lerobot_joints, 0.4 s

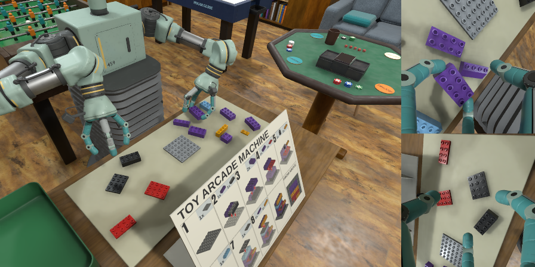R joints 97 58 -80 134 -153 127 47, 463 -294 128, 48 -19 -86, -80 30 -52, 88, tips 0 -52 147, 45 25 147, -45 25 147. L joints 71 29 -54 100 -122 114 -72, 478 48 79, -11 -51 -86, -18 -84 52, 73, tips 0 44 146, 38 -22 147, -39 -22 147. Torso joints 245. Base. Camera 957 -500 656, -45 56 -69, 75 66 5
{"right_j1.pos": 97.2, "right_j2.pos": 57.9, "right_j3.pos": -80.3, "right_j4.pos": 133.9, "right_j5.pos": -153.0, "right_j6.pos": 127.2, "right_j7.pos": 47.2, "right_grip.pos": 62, "right_thumb_x.pos": 0.0, "right_thumb_y.pos": -52.1, "right_thumb_z.pos": 146.7, "right_index_x.pos": 45.0, "right_index_y.pos": 25.5, "right_index_z.pos": 146.8, "right_middle_x.pos": -45.0, "right_middle_y.pos": 25.5, "right_middle_z.pos": 146.8, "left_j1.pos": 70.8, "left_j2.pos": 29.3, "left_j3.pos": -53.9, "left_j4.pos": 100.5, "left_j5.pos": -121.7, "left_j6.pos": 113.5, "left_j7.pos": -71.6, "left_grip.pos": 51, "left_thumb_x.pos": 0.0, "left_thumb_y.pos": 43.7, "left_thumb_z.pos": 146.4, "left_index_x.pos": 38.5, "left_index_y.pos": -22.3, "left_index_z.pos": 146.8, "left_middle_x.pos": -38.7, "left_middle_y.pos": -22.3, "left_middle_z.pos": 146.8, "t1.pos": 245.1, "forward.pos": 0.0, "left.pos": 0.0, "turn_left.pos": 0.0}

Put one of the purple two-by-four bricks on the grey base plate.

{"right_j1.pos": 97.2, "right_j2.pos": 57.9, "right_j3.pos": -80.3, "right_j4.pos": 134.0, "right_j5.pos": -153.0, "right_j6.pos": 127.2, "right_j7.pos": 47.3, "right_grip.pos": 62, "right_thumb_x.pos": 0.0, "right_thumb_y.pos": -51.7, "right_thumb_z.pos": 146.7, "right_index_x.pos": 45.4, "right_index_y.pos": 25.6, "right_index_z.pos": 146.8, "right_middle_x.pos": -45.4, "right_middle_y.pos": 25.6, "right_middle_z.pos": 146.8, "left_j1.pos": 73.1, "left_j2.pos": 15.1, "left_j3.pos": -56.0, "left_j4.pos": 88.9, "left_j5.pos": -130.4, "left_j6.pos": 108.8, "left_j7.pos": -59.1, "left_grip.pos": 49, "left_thumb_x.pos": 0.0, "left_thumb_y.pos": 43.7, "left_thumb_z.pos": 146.5, "left_index_x.pos": 36.1, "left_index_y.pos": -22.3, "left_index_z.pos": 146.7, "left_middle_x.pos": -36.2, "left_middle_y.pos": -22.2, "left_middle_z.pos": 146.8, "t1.pos": 245.1, "forward.pos": 0.2, "left.pos": -0.1, "turn_left.pos": 0.0}
